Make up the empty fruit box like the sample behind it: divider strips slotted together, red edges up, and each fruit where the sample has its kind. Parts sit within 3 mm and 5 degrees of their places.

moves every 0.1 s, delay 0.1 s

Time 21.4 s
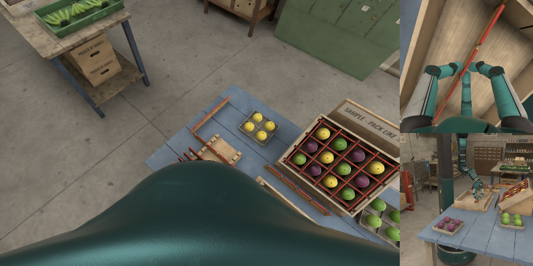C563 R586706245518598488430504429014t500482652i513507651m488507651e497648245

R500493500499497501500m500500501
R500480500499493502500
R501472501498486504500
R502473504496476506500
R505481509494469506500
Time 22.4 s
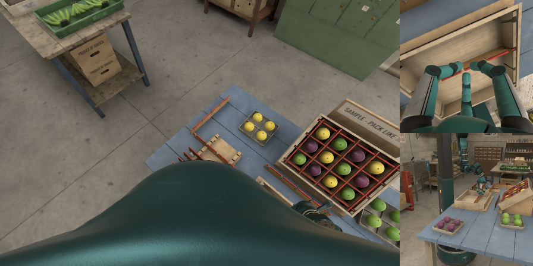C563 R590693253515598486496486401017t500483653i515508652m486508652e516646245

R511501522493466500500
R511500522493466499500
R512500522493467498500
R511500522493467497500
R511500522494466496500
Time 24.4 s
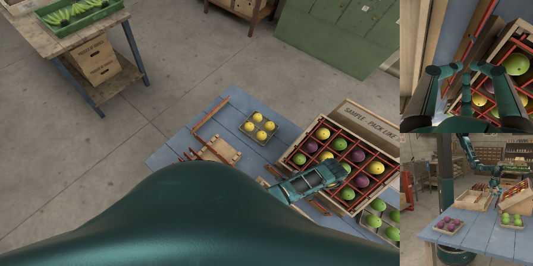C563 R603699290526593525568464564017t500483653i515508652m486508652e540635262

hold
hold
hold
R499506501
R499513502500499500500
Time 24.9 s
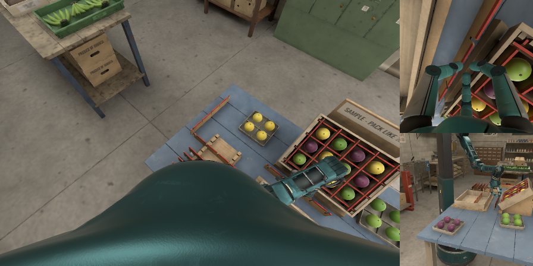C563 R603700291523594524567467566017t500483653i515508652m486508652e541634263

R500514501
R500511500
R500506500
R500502500499500500500
R499500499496500503500
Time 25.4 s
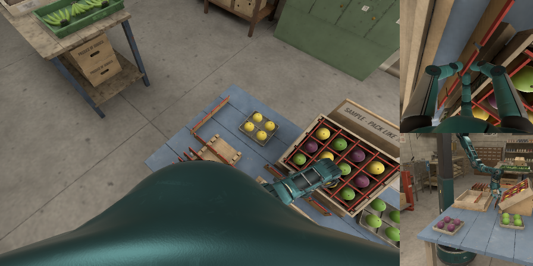C563 R603706291523594524566467567017t500483653i515508652m486508652e542633264

R498499498493500506500
R498499498492500507500
R499499498493500507500
R499499499496500505500
hold
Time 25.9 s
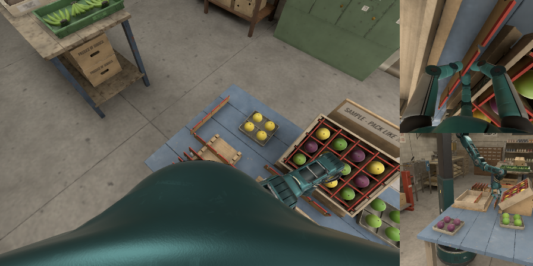C563 R602706290514598513569481570017t500483653i515508652m486508652e549627268

hold
hold
hold
Rt500504500i497498500m503498500
Rt500505500i496498500m504497500
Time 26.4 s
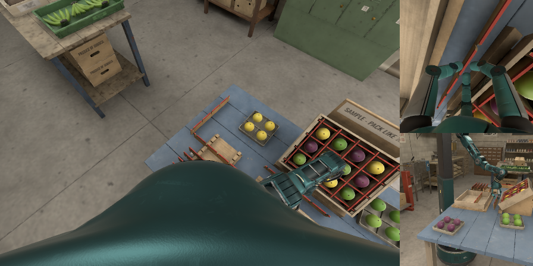C563 R602706290512599513569483570017t500483653i515508652m486508652e550626269

Rt500505500i496497500
Rt500505500i495497500m505497500
Rt500501500i495497500m505497500
Ri495497499m501500499
Rt500500499i494496499
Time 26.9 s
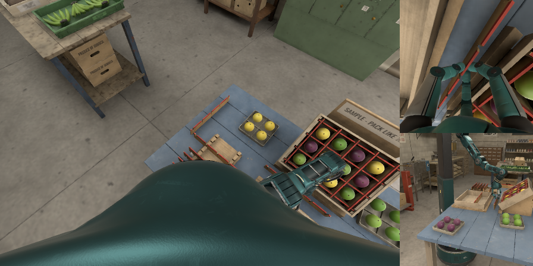C563 R602706290512599513569483570007t500488653i510506653m490506653e550626269

Rt500509496i492495495m509495495
Rt500517491i482490487m519489488
Rt500524486i474485478m527484480
R500498499500500498500t500524485i474485478
R501491497503500494500i475486479
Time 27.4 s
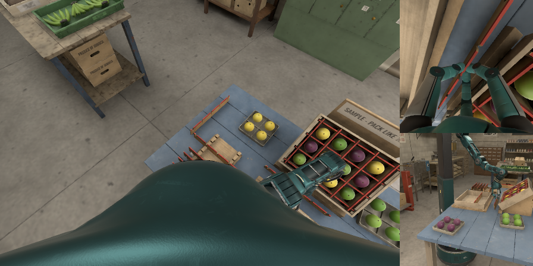C563 R602706290512599513569483570000t500488653i506503652m494504651e550626269

R500484493506501490500i476486480
R498480485508504487500t500523486
R497479479509507484500
R495478474509510483500
R490475468510516483500
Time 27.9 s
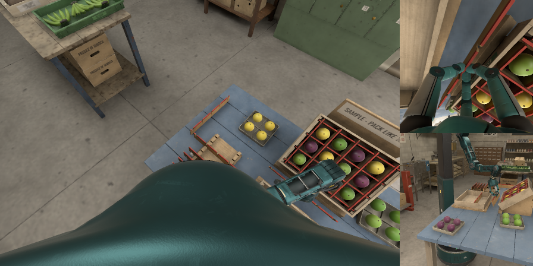C563 R602698285532592521567462563000t500489652i506503651m494503651e534639259

R485474464511523484500
R483478466510528488500
R485483472509531492500
R489489479507533495500
R493495484506534498500
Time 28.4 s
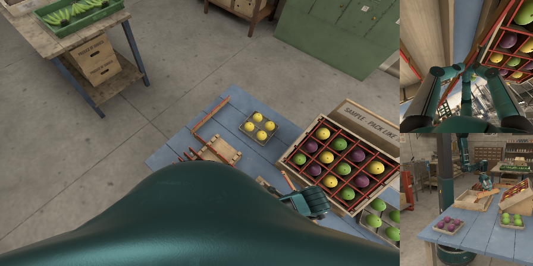C563 R596685268562577514573436523000t500489652i506503651m494503651e511647248

R497498489505534500500t500524486i477485480
R500499493505533501500i477485481
R502499495504533502500i477485481
R503498496504532503500i477485481
R504498497504532504500i477485480
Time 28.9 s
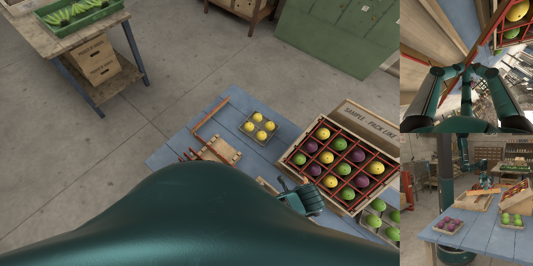C563 R594683261561577480570436469000t500489652i506503651m494503651e510647249

R504499498505532504500i477485480
R505499499506533505500i477485481
R506499499507533507500i477485481
R506499499508533508500t501524485i477485481
R505499498510533507500t501524485i477485481
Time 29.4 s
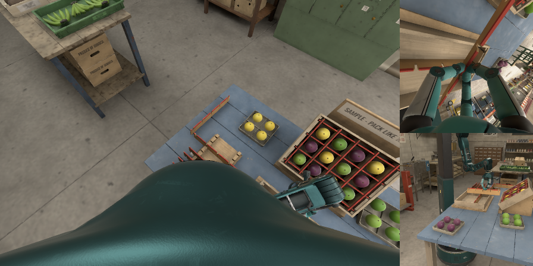C563 R596683259534584458543447427000t500489653i506503651m494503651e523644252

R504499498512533506500t501524485i478484481
R504500498512532504500t501524485i478484481
R504501497513532503500t501524485i478484481
R503502496514532501500t501524485i478484481
R502503496513532499500t501524485i478484481
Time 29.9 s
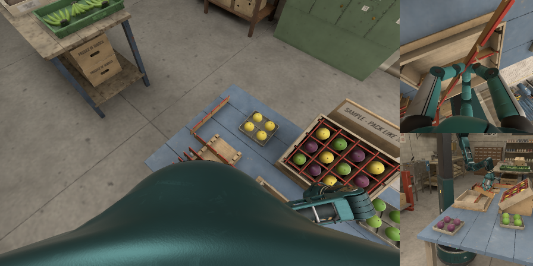C563 R597683258500595468493468405000t500489652i506503651m494503651e533640250

R501505497513531497500t501524485i478484481
R501508497512530494500t501524485i478484481
R501508497511527493500t501524485i478484481
R500507499508520494500t501524485i478484482
R500506499505512496500t501524485i478484482
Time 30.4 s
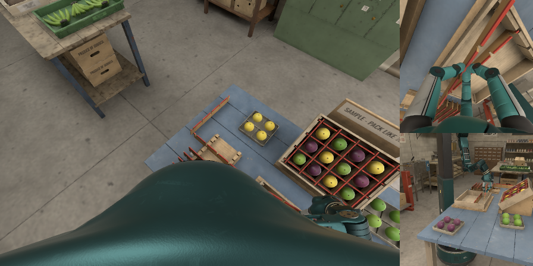C563 R598686257495600494440493421000t500489652i506503651m494503651e526643246

R500504499503506497500t500523486i475486479m525486480
R500502500501503498500
R500501500500501499500
hold
hold
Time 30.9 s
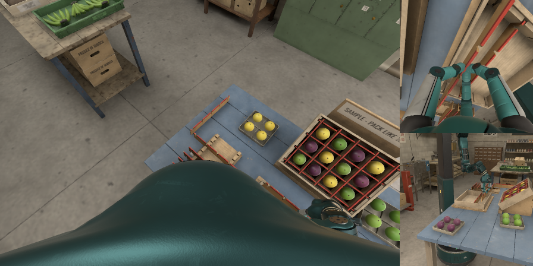C563 R598688257500600500430500429000t500489652i506503651m494503651e521645245

R500502500501500500500
R500504500503500500500
R500505500504500501500
R500505500
R501506499501500500500
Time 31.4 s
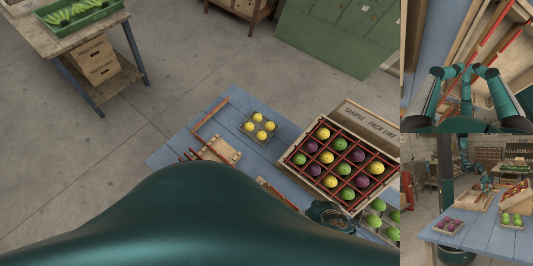C563 R598690257499600504430503429000t500489652i506503651m494503651e521645244

R501508499
R501509499500500499500
R500511500
R499513501499500499500
R499515501499500499500
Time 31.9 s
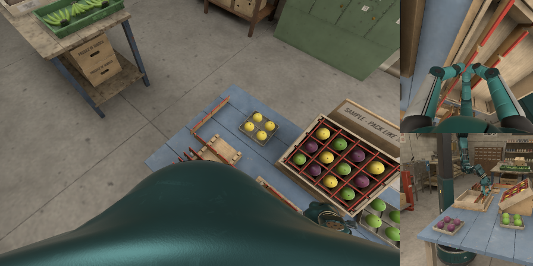C563 R599695257500600504430503429000t500489652i506503651m494503651e521645244

R499513500499500499500
R499510500
R500505500
R500502500
R500500500
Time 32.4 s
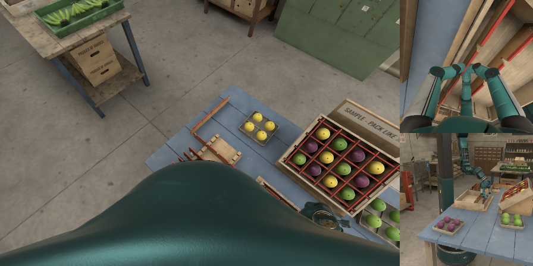C563 R599700257501600503430503429000t500489652i506503651m494503651e519645245

hold
Ri476486480m524486481
Rt500517490i483490486m517490487
Rt500504497i497498496m503498497
Rt500495499i508504500m492504501
Rt500494500i509505501m491505502
Rt500495500i510506502m490506502
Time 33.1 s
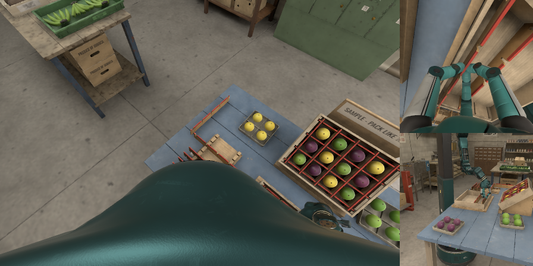C563 R599700257501600503430503429003t500487652i507504651m493504650e519645245

Ri506503502m494503502
Rt500500501i501501500m498501500
R500498500t500501500i499499500m501500500
R499487501
R496476506500499500500
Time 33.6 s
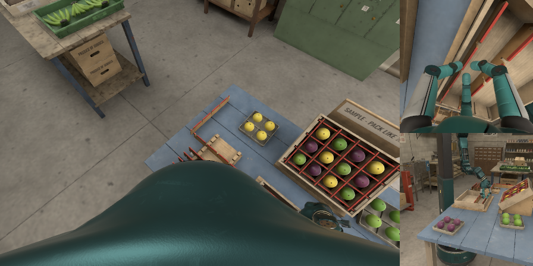C563 R599700257501600503430503429019t500482653i516509652m484509652e519645245

R486476521500493499500
R474483537501486498500
R467491546501483498500
R465497550501482498500
R465500551501482498500
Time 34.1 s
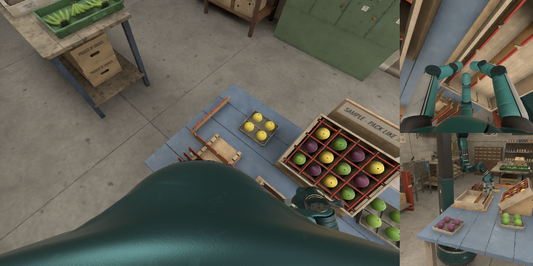C563 R589690272504600504443505418017t500483652i515508652m485509652e512647247

R465500550501482498500
R465500550502482498500
R466501551502482498500
R466501551501482498500
R465500551501482497500
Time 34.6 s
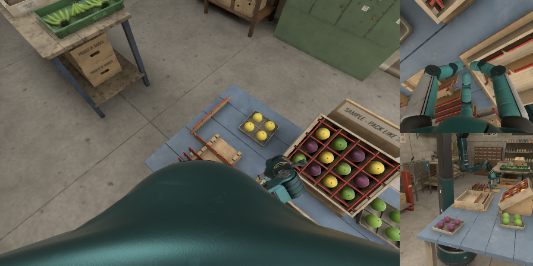C563 R570690300506600507475508404017t500483652i515508652m485509652e505648249

R465500551501482497500
R465500551501482497500
R466500551501482497500
R466500552501482497500
R466500552501482498500
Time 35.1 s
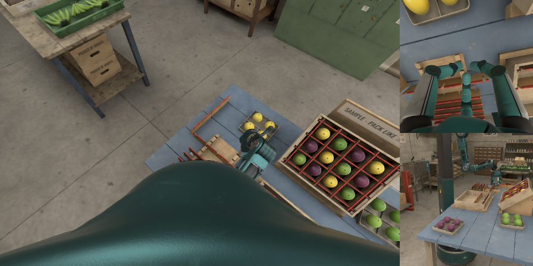C563 R551690328510599509509508401017t500483652i515508652m485509652e506647255

R465500551500482497500
R465500552500482497500
R466500552500482497500
R466499551500482497500
R465499551500482496500
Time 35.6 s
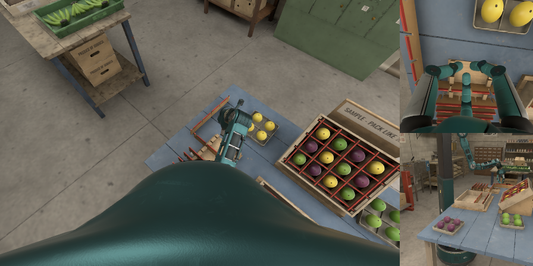C563 R533690356513599512542505410017t500483652i515508652m485509652e509643273

R466500551500482496500
R468502548500483497500
R475509537500487498500
R484517525501491499500
R493522512501495499500
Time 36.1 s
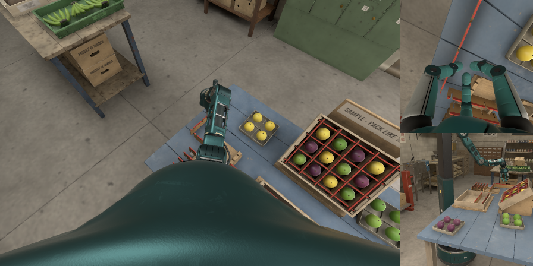C563 R515692382515598514568500427017t500483652i515508652m485509652e507631296

R498522504
R500514500
hold
hold
hold
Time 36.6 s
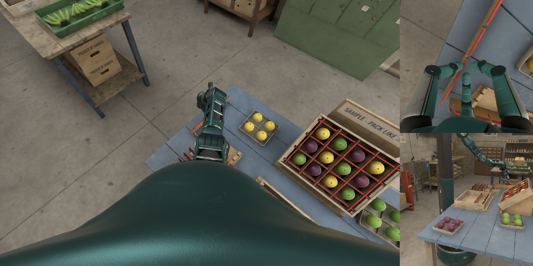C563 R513701385516598516572500430017t500483652i515508652m485509652e507626301

R501507500t500497500i503502500m497501500
R501513500
R501514501t500497500
R500511501
R500506500
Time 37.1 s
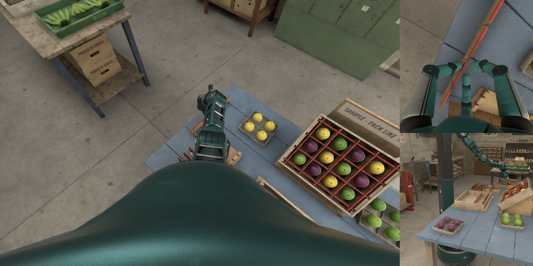C563 R514705385516598516571500430023t500480652i517510652m483510652e507624303

hold
R500500500
hold
hold
Rt500502500i498499500m502499500
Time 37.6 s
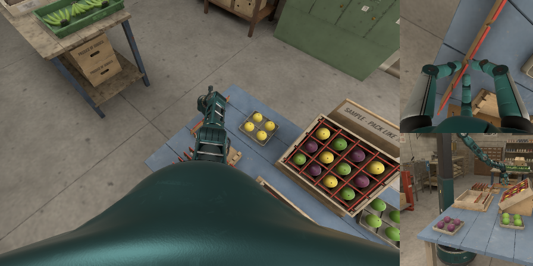C563 R514707385516598516571500430024t500480652i518510652m482510652e508623305

Rt500504500i496498500m504498500
Rt500504500
Rt500504500i496498500m504497500
Rt500504500i496498500m504497500
Rt500504500i496498500m504497500
Rt500504500i496497500m505497500
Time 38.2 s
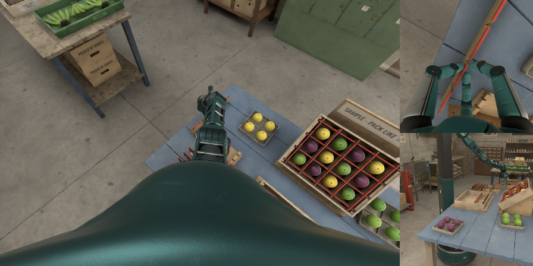C563 R514707385516598516571500430013t500485652i513508653m487507653e508623305

Rt500504500i496497500m505497500
Rt500499500i495497500m501499500
Ri495497499m500500499
Rt500502499m502499499
Rt500511496i489494493m513493493
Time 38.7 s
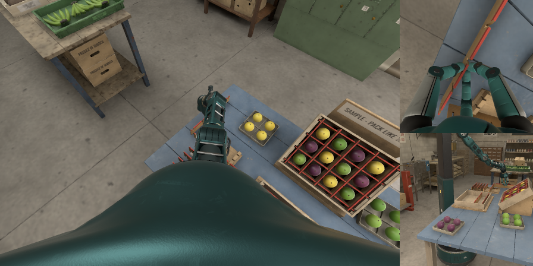C563 R514707385516598516571500430006t500486653i508505653m491505653e508623305

Rt500519490i480489485m522487485
Rt500524486i474485478m527484479
R500498500
R500487500
R500474500m525485479
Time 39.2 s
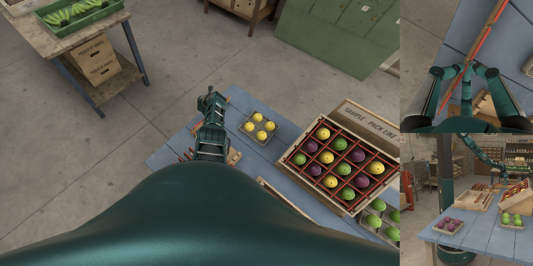C563 R514706385516598516571500430000t500489652i506503651m494503651e508623304

R500459499
R501450496500501500500
R504456480499506501500
R507469462499512502500
R509485448499515502500
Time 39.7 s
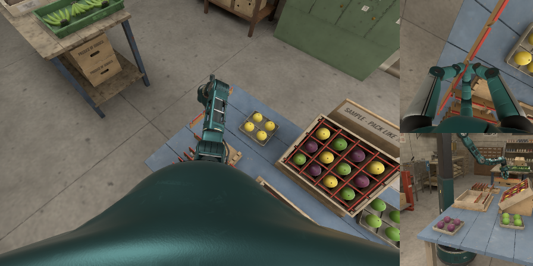C563 R514685382515598516569501428000t500489652i506503651m494503651e507631295

R511496441498517502500
R512500439498518502500
R511501439498518502500
R511502439498518501500
R511502440498518501500
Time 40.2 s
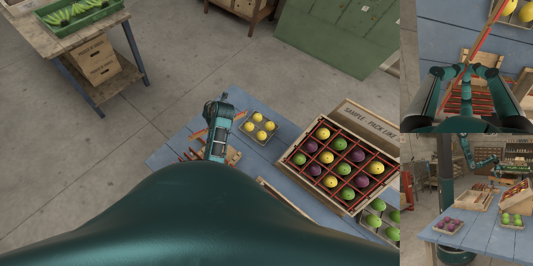C563 R519681351515598510543502410000t500489652i506503651m494503651e504645268

R513501440498518501500
R514501440498518500500
R516501440498519500500
R519501441499519500500
R522501443499518500500
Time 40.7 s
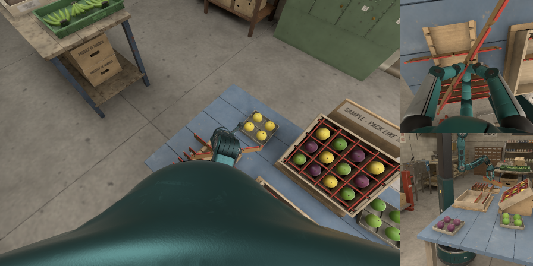C563 R526681318515599503510501401000t500489652i506503651m494503651e496648241

R524501444498518500500
R527502445498518499500
R529502446498518498500
R530501446498518498500
R531501447498518499500
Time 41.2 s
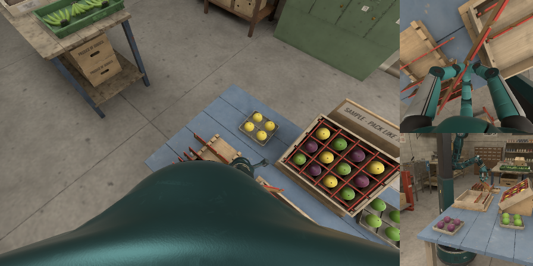C563 R539681287515599496476500403000t500489652i506503651m494503651e480644229

R532501447498518498500
R532501447498518498500
R532502447498517498500
R532502447498517497500
R529505452498517497500
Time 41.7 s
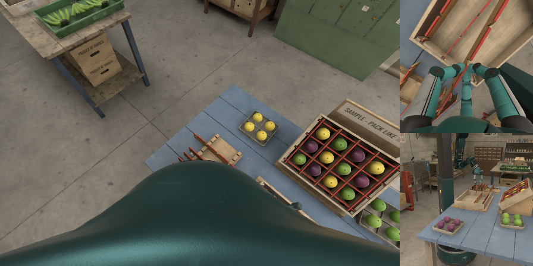C563 R556681257515598490445499416000t500489652i506503651m494503651e475645243

R524510460498515498500
R515516475499508499500
R507519488499503499500
R503513496
hold
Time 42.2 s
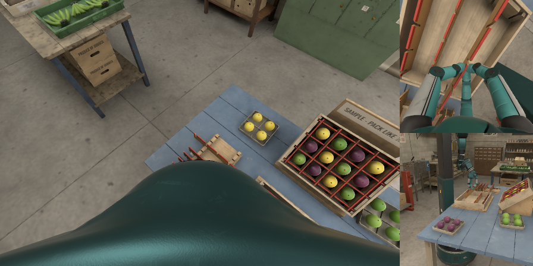C563 R565687240515598485429500429000t500489652i506503651m494503651e481646249

R500501500
hold
hold
R501502499502499500500
R501503498503498500500
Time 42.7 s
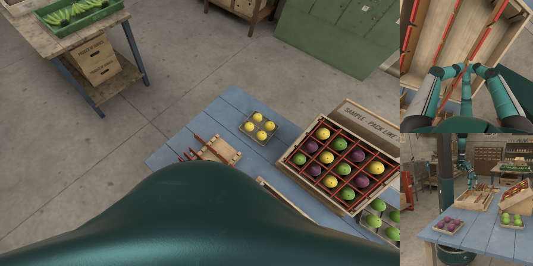C563 R566689239515598484429500429000t500489652i506503651m494503651e481646249

R501504498503499500500
R501506499
R501507499501499500500
R501508499
R501509499500500499500
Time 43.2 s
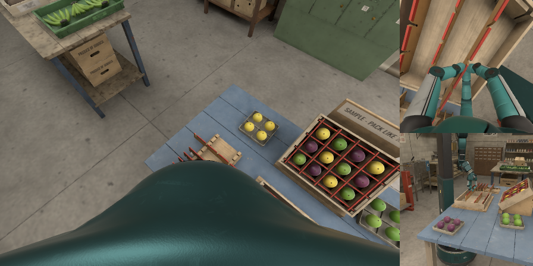C563 R566691238516598489431503428000t500489652i506503651m494503651e482646250

R500512500499501498500
R499515501
R499517501499500499500
R500518500
R500518500
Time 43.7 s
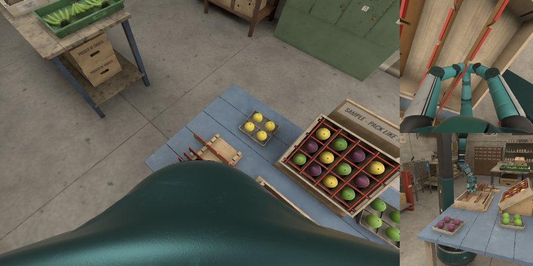C563 R566699238518598488431503428000t500489652i506503651m494503651e480646250

R500514500
R500510500
R500505500
hold
R499500500
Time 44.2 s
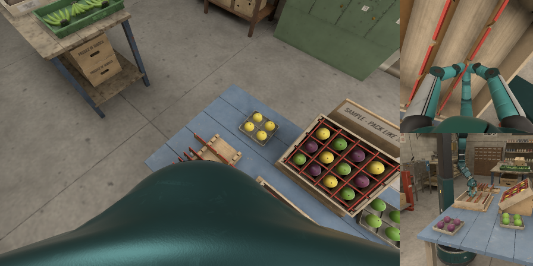C563 R566705238518598488431503428000t500489652i506503651m494503651e480646250

hold
R500500500t500517491i481489486m520489486
Rt500506497i493496496m507496496
Rt500499500i501500500m499500500
Rt500499500
Rt500499500i501501500m499501500
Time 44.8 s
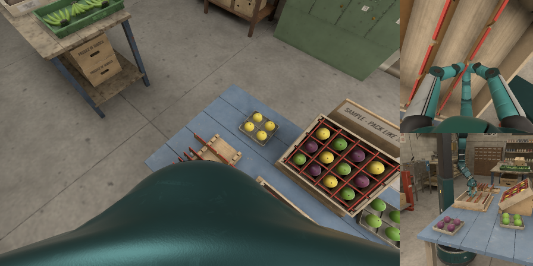C563 R566705238518598488431504428002t500487653i507504652m493504652e480646250

Rt500499499i502501499m498501499
Rt500495500i506503500m494504500
Rt500495499i507504500m492505500
Rm493504501
Rt500501500i503502501m497502501
R500498500
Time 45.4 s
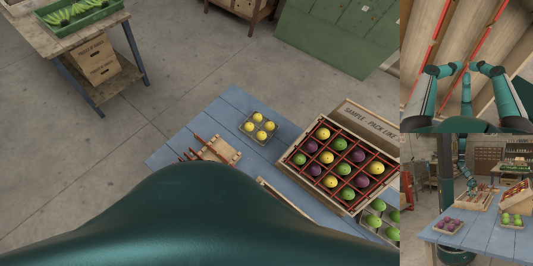C563 R566706238518598488431503428017t500481652i514508652m486508652e480646250

R500486500
R500472501499498500500
R500467507498492501500
R500469515498484503500
R501480520497475504500
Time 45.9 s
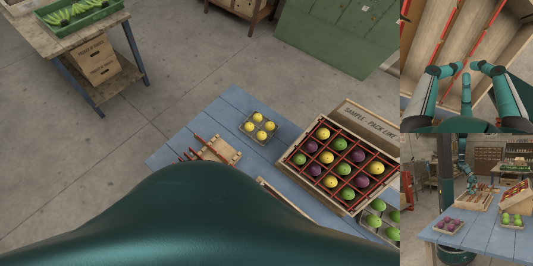C563 R566696240518598487435502424018t500483653i515509653m485509652e480646250

R501492523495468505500
R501498526495466506500
R500500528495465506500
R499500528495464505500
R499500528496465505500
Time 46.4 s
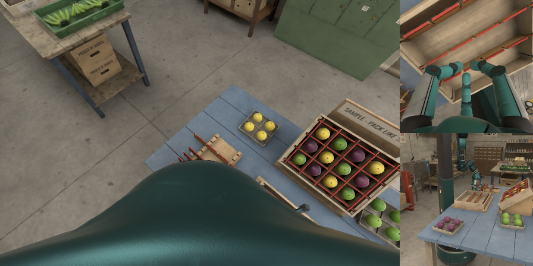C563 R566690253516598488487490401018t500483653i515509653m485509652e490648246

R501500529496465504500
R505499532497465502500
R513499541498465497500
R520499549500466493500
R519499553501466491500
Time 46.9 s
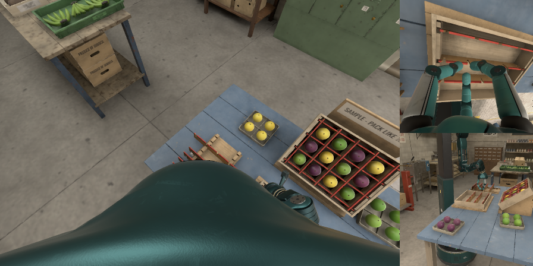C563 R569690271521597492551482416018t500483653i515509653m485509652e504648247

R515499554500466490500
R510500552499466490500
R507500549498466490500
R505501546497466490500
R503501543496466489500
